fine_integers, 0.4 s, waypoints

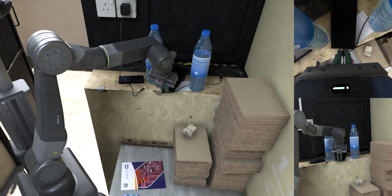R 98 550 393, -22 34 -91, 91 42 -7, 11. Camera 680 -18 1013, -60 48 -64, 63 78 -1
9767,54998,39279,-14987,-23064,-2333,1056

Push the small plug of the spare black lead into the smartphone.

9513,55201,37348,-15217,-23080,-1797,851
